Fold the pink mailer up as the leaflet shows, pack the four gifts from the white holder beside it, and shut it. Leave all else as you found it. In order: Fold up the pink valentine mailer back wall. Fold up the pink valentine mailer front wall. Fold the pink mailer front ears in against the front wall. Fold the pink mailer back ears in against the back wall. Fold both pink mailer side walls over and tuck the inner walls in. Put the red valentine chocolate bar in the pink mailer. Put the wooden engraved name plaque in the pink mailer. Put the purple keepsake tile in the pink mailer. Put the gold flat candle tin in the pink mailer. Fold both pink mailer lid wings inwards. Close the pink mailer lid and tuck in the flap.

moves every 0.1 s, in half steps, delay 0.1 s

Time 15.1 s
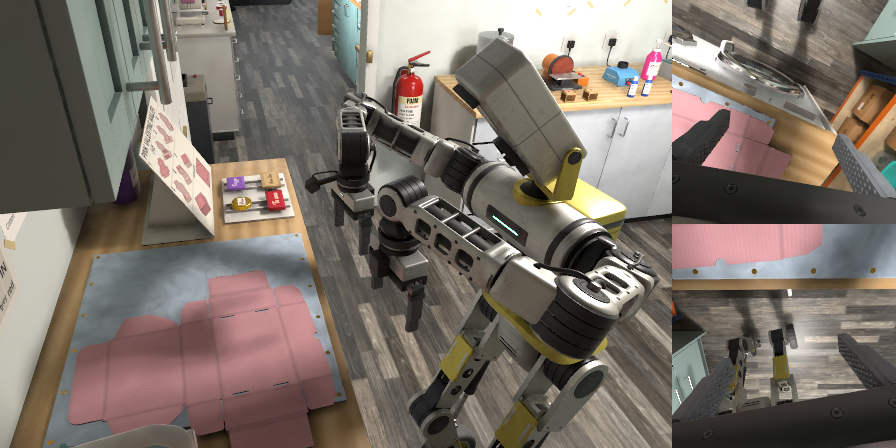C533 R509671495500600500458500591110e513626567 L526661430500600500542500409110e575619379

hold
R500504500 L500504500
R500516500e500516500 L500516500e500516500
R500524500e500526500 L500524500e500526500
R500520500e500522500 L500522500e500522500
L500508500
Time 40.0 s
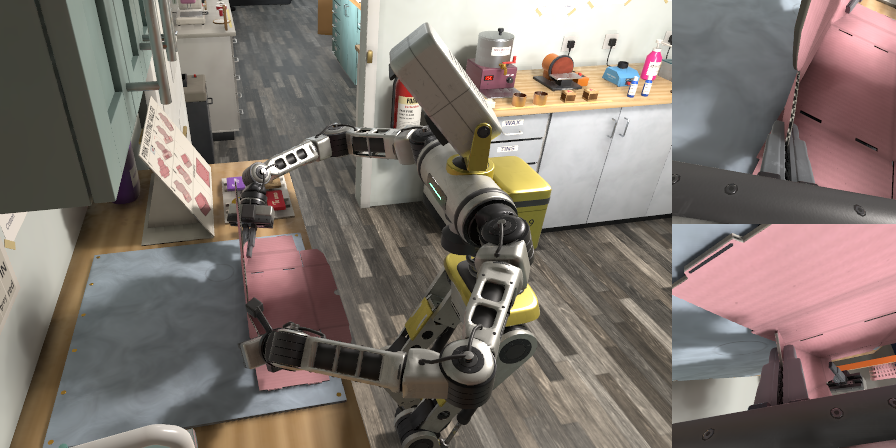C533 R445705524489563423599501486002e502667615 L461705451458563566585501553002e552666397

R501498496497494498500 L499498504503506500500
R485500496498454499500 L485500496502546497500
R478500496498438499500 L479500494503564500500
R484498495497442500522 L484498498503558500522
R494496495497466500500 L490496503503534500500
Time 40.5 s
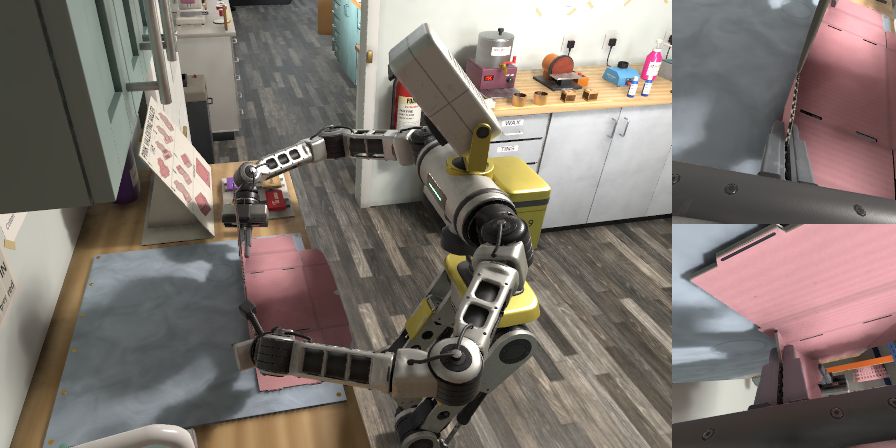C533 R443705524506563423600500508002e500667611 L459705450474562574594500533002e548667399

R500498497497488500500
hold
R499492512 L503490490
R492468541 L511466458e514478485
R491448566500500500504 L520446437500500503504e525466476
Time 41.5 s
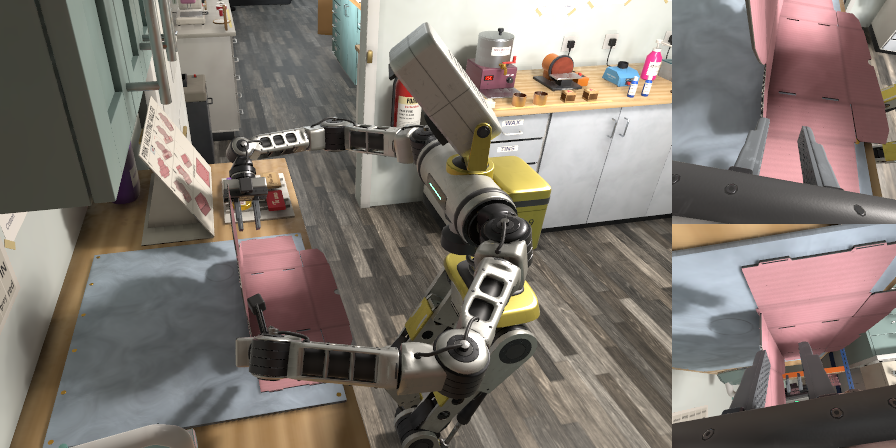C533 R446694538517565426596506527032e500662613 L468694439486565575599506514032e548661397

R564502505521436538504 L563504520465564526504
R565504506521436538500 L562504521465564526500
R565506504521436538504 L559506524465564526504
R566512499521436538500 L558510529465564526500
R568516493521436538503 L559514532465564526503
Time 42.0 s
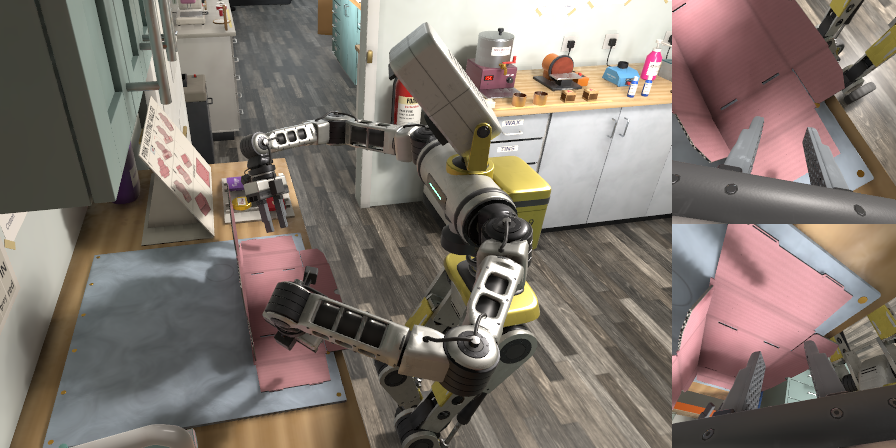C533 R464695540525585454557525578043e501658615 L484695444505585552584524452043e550658396

R567518490521438538500 L559518534465564526500
R566518489521438538504e495486494 L558520536465564526504e502488497
R568520489521436538500e491484488 L557520538465562526500
R560516490519444534500 L550516533470554523500
R534508495511470518500 L528508519485532514500
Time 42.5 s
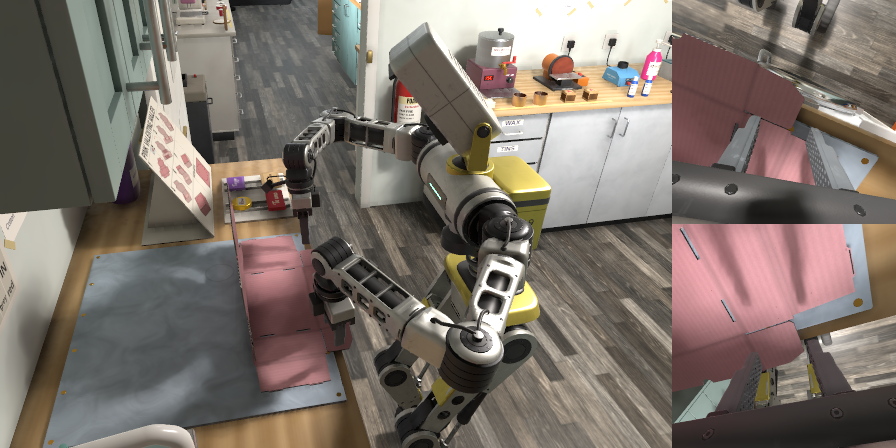C533 R484700537506599487488514598050e500655614 L501700455500599514530514405050e551655395

L508504506
hold
R500500500498500499500
hold
hold
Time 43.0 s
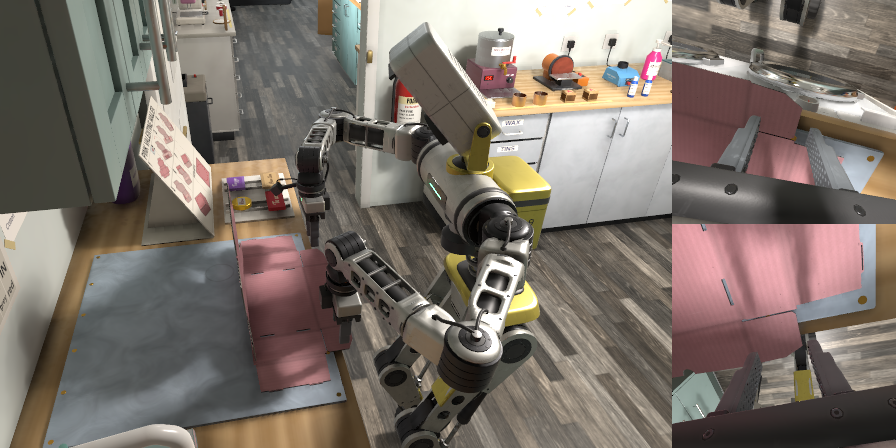C533 R486701537502599490479510597050e499654613 L504701456498599510521511403050e551655395

R497528498 L499528502
R495554496 L498552503
R497552498500498500500 L498550503
R497532498 L499532502
R502516491 L498516509
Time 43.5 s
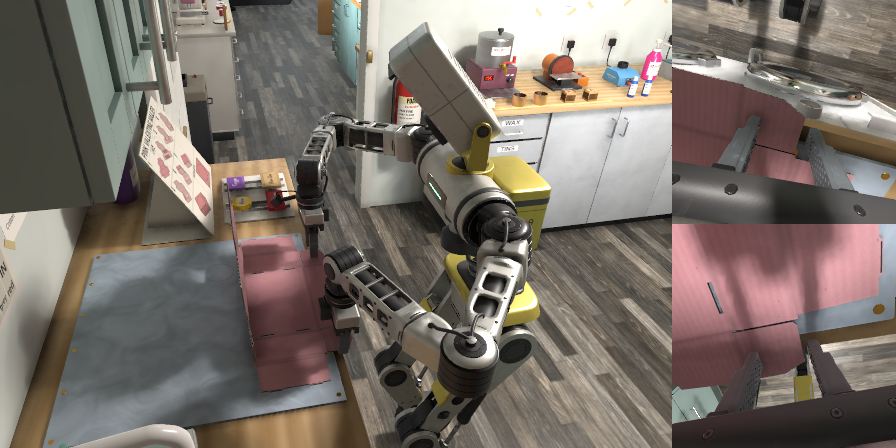C533 R486710537502599490478511597050e499658613 L503710457498599511521511403050e551658396

R504506485 L496506515
R501502488 L496502512
R501494496498500499500 L499496504
R500470493485500496500 L498472506515500504500
R502446487469500494500 L498444513532500507500
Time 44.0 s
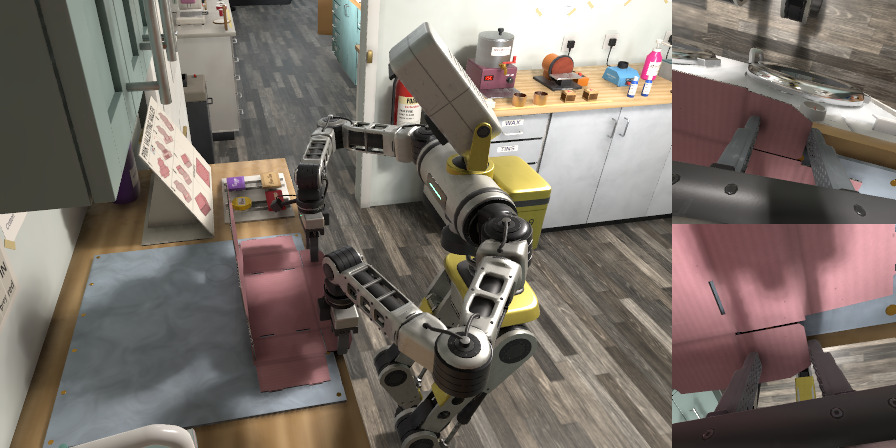C533 R486710535503599489479511597051e498659611 L503710458498599511521511403051e549659397

R507432478456500492500 L495430524544500511500
R508434473450498490500 L496436529547500510500
R501460498456500489500 L500462500543500510500
R493492530464500491500 L506490469537500508500
R491526536474500495500 L508524463528500506500
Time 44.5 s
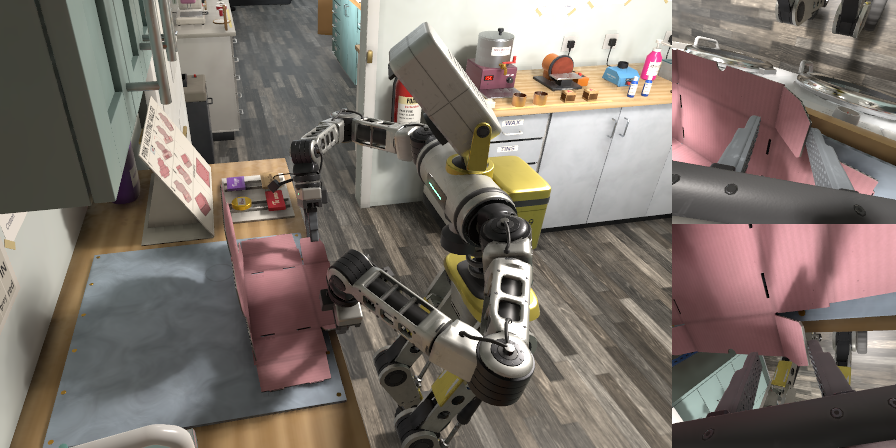C533 R487697532510589456481545587050e507659622 L502697461491590543519544413050e562657391

R495550524482500497500 L505548476518500503500
R501546498488500496500 L500546503512500501500
R505526476490500497495 L495528524510500503495
R506508472487500498500 L493508530515500504500
R505498476482500497483 L494498525519500504483
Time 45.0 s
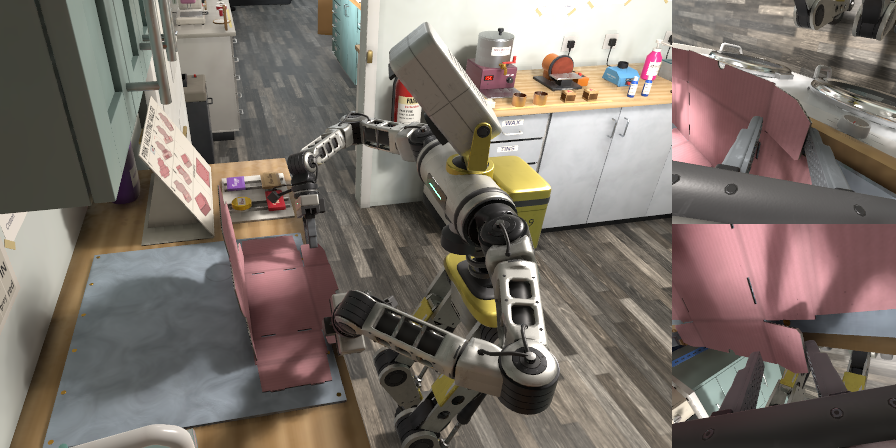C533 R486705534513579441483561577045e515663629 L503705459487579560517561423045e572660389

R504496481481500496500 L496496519519500504500
R502498487485502496482 L497498510515500504482
R499500494491502498500 L499500504
R501500498497500500490 L500500503502500501490
R500500500
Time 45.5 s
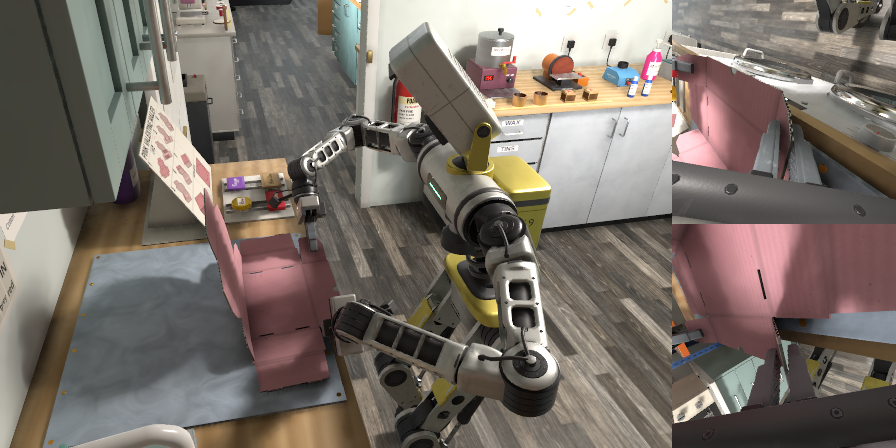C533 R487704529515570430485571568003e516666630 L502704464485570570515571431003e573661390

hold
L502502494498500499500
hold
hold
R492496507508500476500 L492494497501502476500
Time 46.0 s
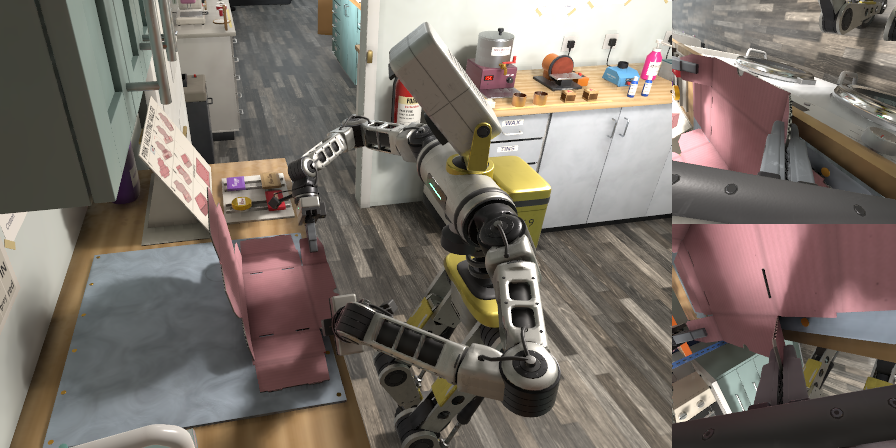C533 R487705529515570430485571568002e516666630 L502705464485570570515572432002e573662390

R486488509513500452500e460498467 L486488499506502452500
R477486510515498444500 L480488500510502443500e422512521
R479488512513502442500 L480490500512498441500
R475494516508522439500 L477494498517480440500
R467500520506544435500 L470500497520456437500
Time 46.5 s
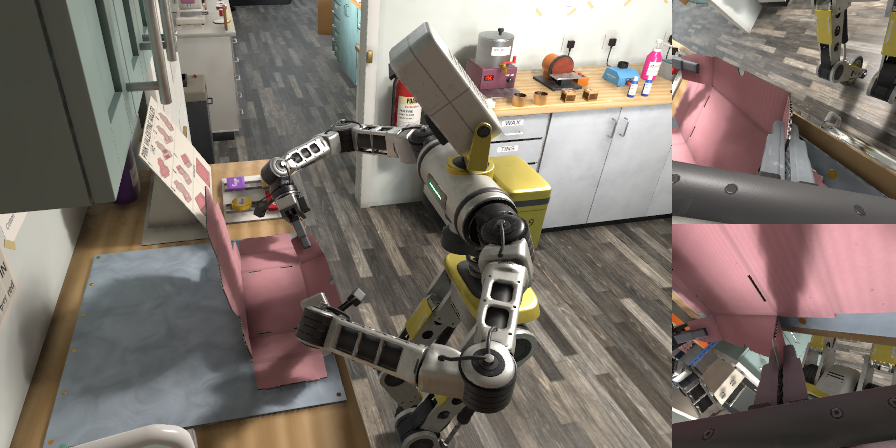C533 R484702530540565435512567574002e508667621 L498702465510564576542567438002e558664393

R466506522512560434500 L471506496515438436500
R472508524518566436500 L476510495509434434500
R480512523521568438500 L484512495506434435500
R486512522521566438500 L490512497505434436500
R494508521518566439500 L496510499507434438500
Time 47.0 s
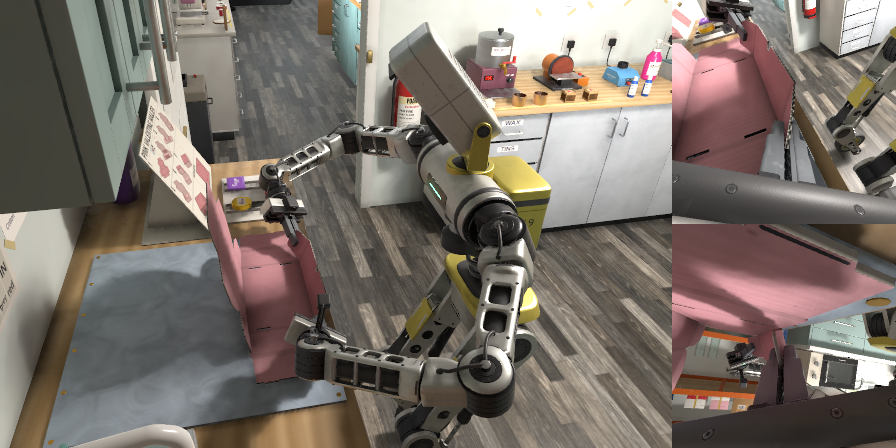C533 R476703535535543417581532550003e512669625 L491703465498543590594531487003e559668394

R498506519514566441500 L500506503510434437500e549474482
R501502516518566443500 L502504504507432440500
R503500512522564447500 L502502507502434441500
R503498510525556454500e531452528 L502498507495444446500
R501496506524548461500 L501496506493452452500
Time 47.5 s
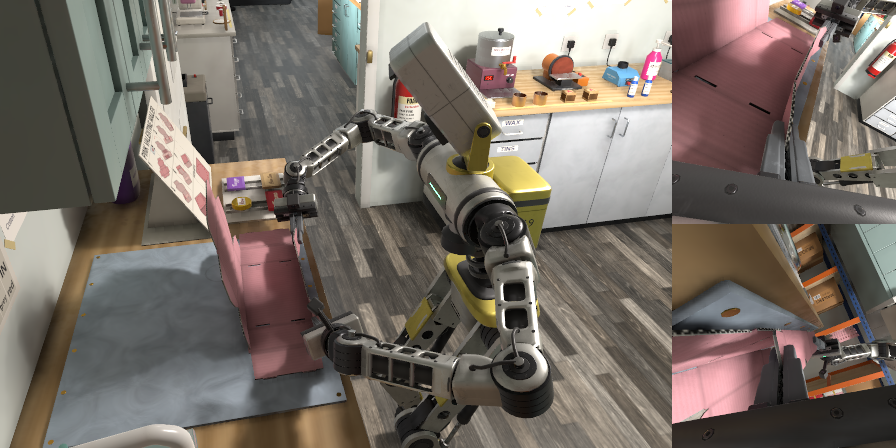C533 R477703538505544410598479495002e524664635 L491703467468544584587479544002e571663390

R499496502528542463500 L499496504491458456500e495462496
R497496500529538464500 L496496505488462453500
R497496498530536463500 L495496504486466452500
R495496496534534461500 L493498502486466449500
R490496493542532451500 L488498503481468438500
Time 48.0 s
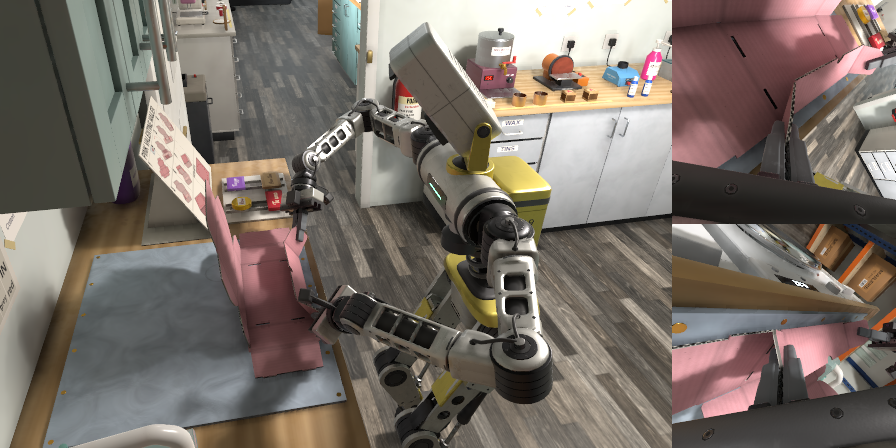C533 R476702537492565424576455453002e524655636 L491702469462565566551455573002e569654389

R484498491547530440500 L480500503479470424500
R479502492549522432500 L477502500482476417500
R479504492542514434500 L478504499488486423500
R488502496526506459500 L488502499493494452500
hold
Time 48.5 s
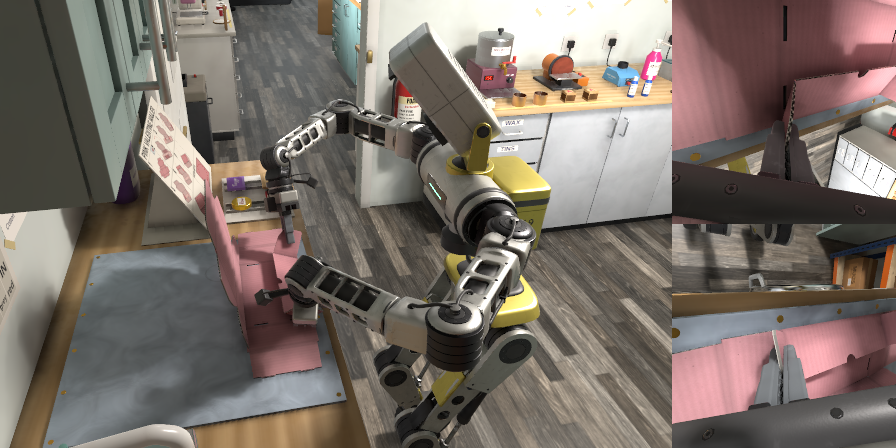C533 R471701534519586453536450421002e504650620 L485701470499586551502449586002e545647398

R505506504
hold
hold
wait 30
R513506510488494523500 L514508498502506524500
R522506514472488551500 L525506496507512558500e584510455
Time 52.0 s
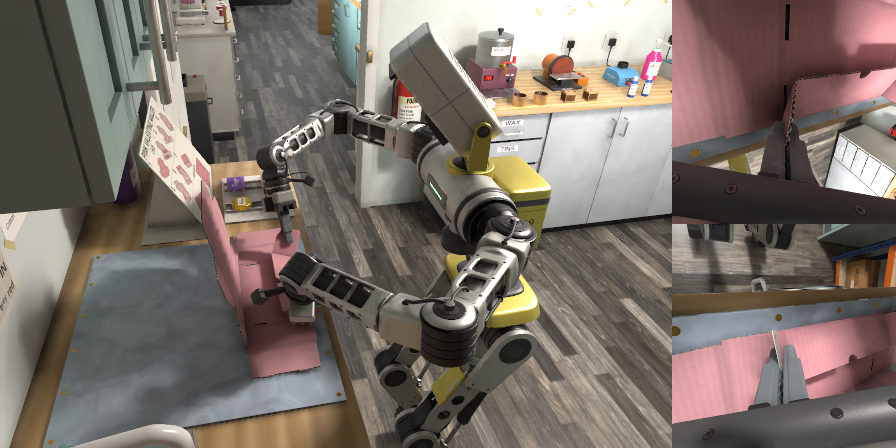C533 R471701534520587454535450421002e502650618 L485701470500587550501450587002e543647400

R525500516460480563500 L529502494513520572500e603520452
R519500514456472562500 L523500492515526574500
R510506513460468553500 L516506492515532564500
R506506512466466545500e553530530 L510506493515534554500e565542486
R503506510470462543500e537538518 L507506490513536550500e549548494
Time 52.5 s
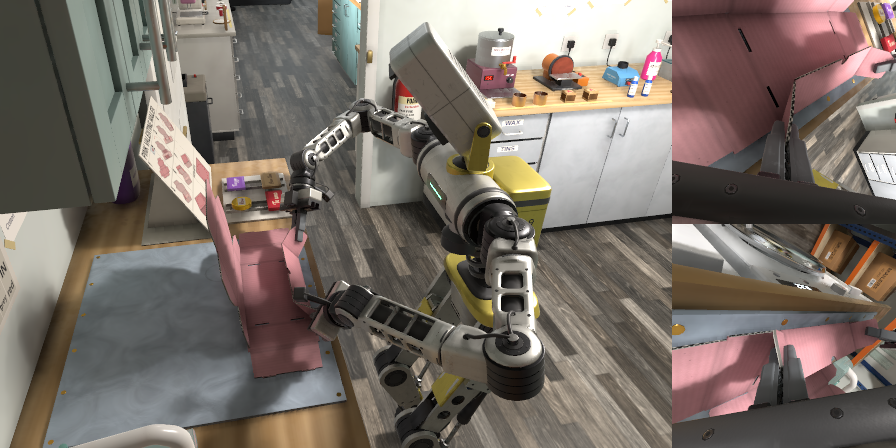C533 R476702537493565425576455454002e522655635 L490702469463565566552455573002e566653390

R501506508473458542500e522542507 L504506491508540549500e533548500
R498506509475456544500 L503506492506544549500e516548505
R497506508476448545500e494544488 L500506493504552551500e496550509
R495504506480440547500 L496506492502560551500
R489504502484432538500 L489504494500568540500
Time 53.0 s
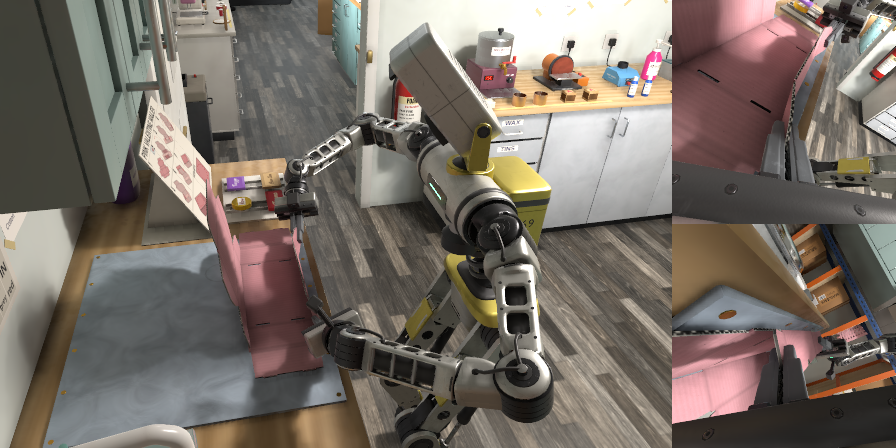C533 R476703539505545411598479495002e526666636 L491703468469545584588480543002e572666390

R481502498492426524500 L482500494499574524500
R478500493496424512500 L478500496499578512500
R479502492499426504500 L478500499500574503500
R494500498502470501500 L493500500500530500500
R508500509502528501500 L510500497500472500500
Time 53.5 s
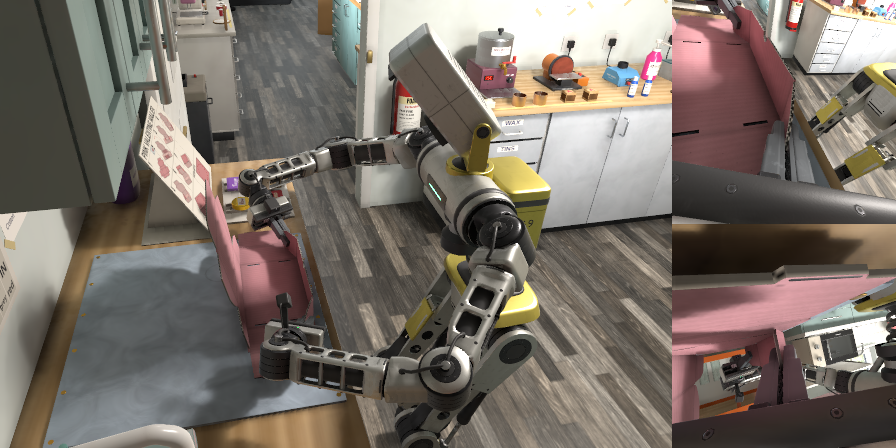C533 R471704537557540428578500562002e505677613 L486704467524541588597500474002e546676403

R523498512500560500500 L527498498500440500500
R522498511500562500500 L526498499501438498522
R512500507501542498500 L514500498501458496500
R506500505501518498500 L508500499500482497500
L503500500
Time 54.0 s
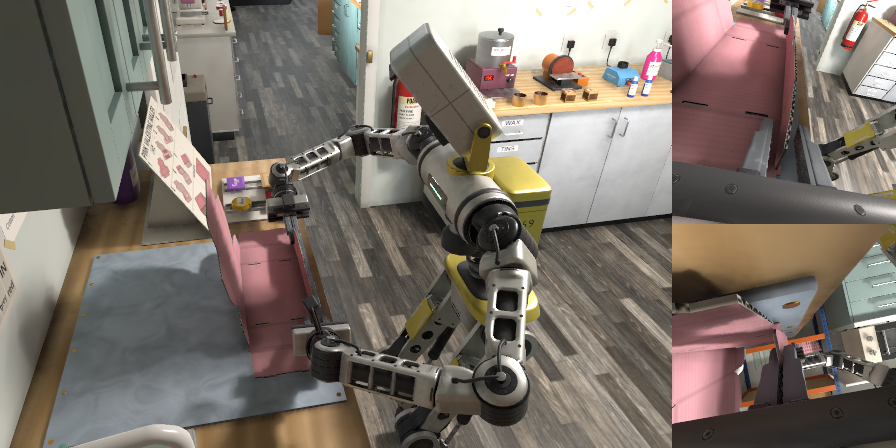C533 R475704539522541412597501525002e520673630 L490704467485541590599500516024e565673393

R502500501 L502500501
L497496518504498501500
L494494538509494502500
L493496552516494502500
L491498556522496504494e485526514
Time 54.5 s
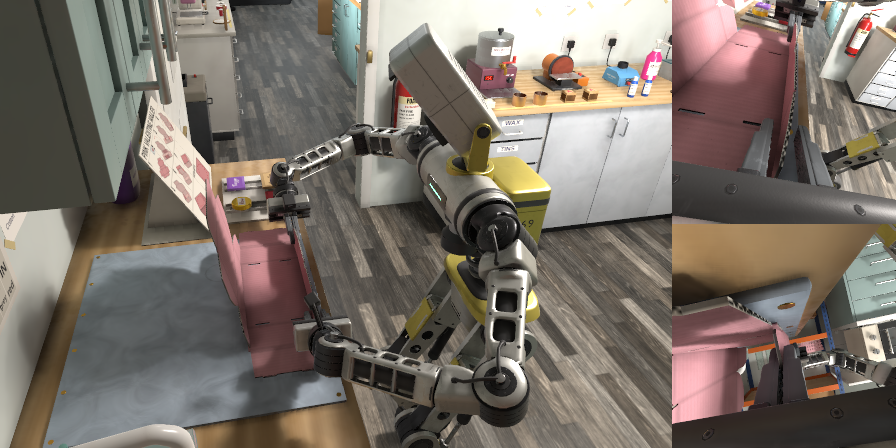C533 R475704539522541411597500524002e521673631 L490703471482538591598500519024e566673394

R500500500500500500500 L492500537518498503500
L498502513506500502482
hold
R500500500 L500500500500500500500
hold
hold
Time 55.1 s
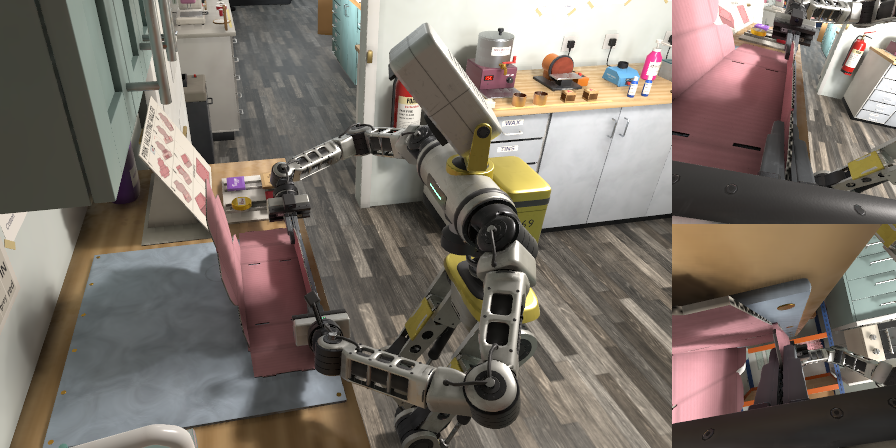C533 R475704539522541411597500524002e521673631 L488703478480528594598500520002e564677396

R500500500500500500522
hold
hold
hold
R496498519514498505500
R488494569546492515500
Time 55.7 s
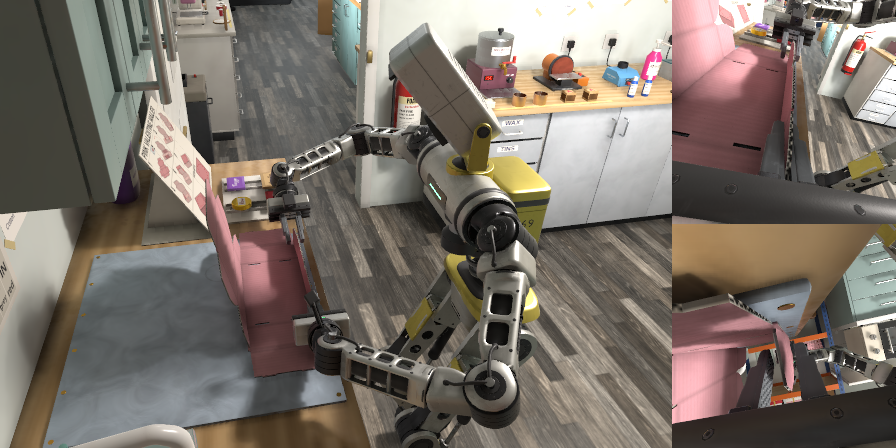C533 R475704539522541411597500524024e521673631 L488703478480528594598500521002e563677396

R498490596561486516500
R540494573540484510497
R568500523509482502510
R549502474485488494509e511500506
R508502449477498490523e484514488
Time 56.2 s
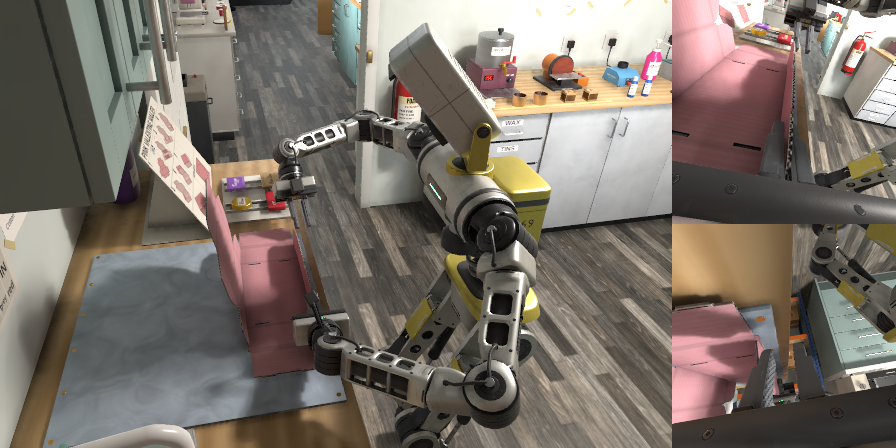C533 R480702555525569432594500534021e525664636 L488703478480528594598500521002e563677396

R465502454483506492500
R444500461484512495534
R457500450475518494500
R477502438467518490500
R493502432466516492500
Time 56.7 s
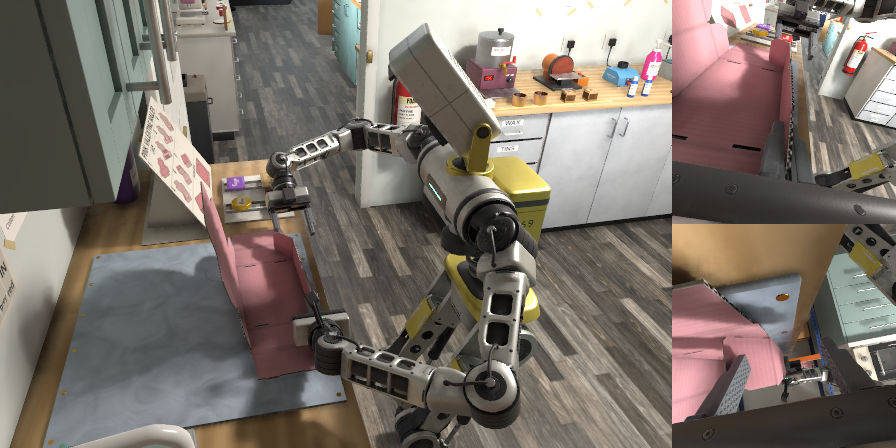C533 R475703542525551418596500529076e519669630 L488703478480528594598500521002e564677395

R502502434470512493500
R508500439476506495500
R510500453485504496488
R512500477494506498500
R514500495498508499467
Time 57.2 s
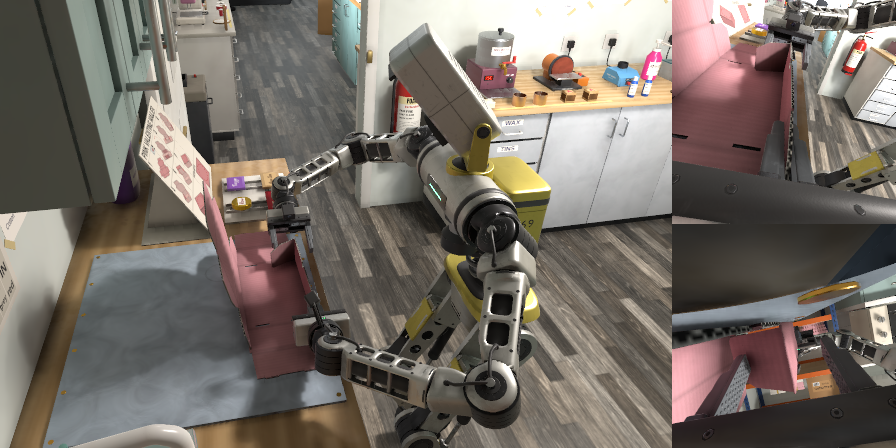C533 R475703526519528406598500520065e518679626 L488703478480528594598500521002e564677396

R512500504500506500500
R508500503500504500466 L498500499500500500514
R503500502 L498500496
L504500478490498497500
L514500435465498494500
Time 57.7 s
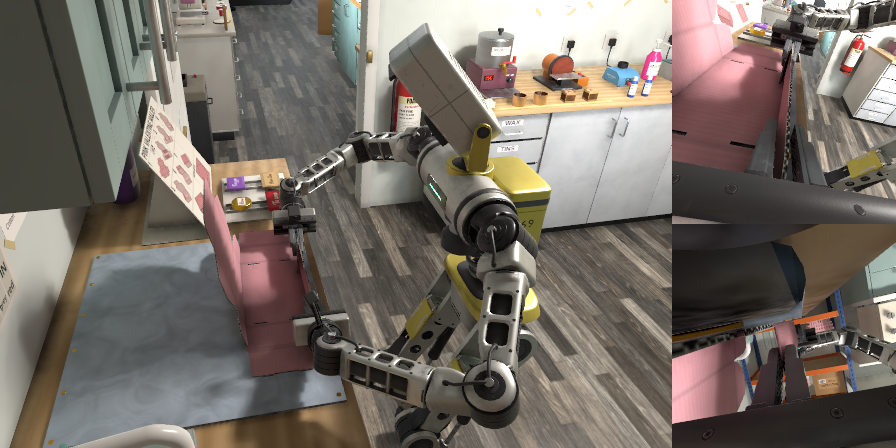C533 R478703525514528405599500515005e520678628 L488703478481528594598500520016e563677396

L523498400446504489500
L526496385438514489500
L535496404447520490504
L561498456471522496500
L568502509496520499512
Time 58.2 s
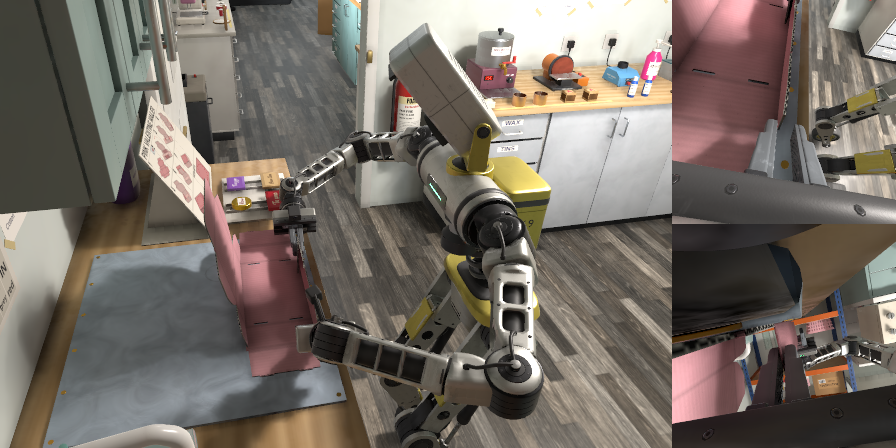C533 R478703526515528405599500515005e520678628 L494702455491566575599500512018e568664391

L535502544517512500500
L489502552524502501526
L450502530520494500500
L434500515517488500520e460520513
L441502528526484502500e470522513
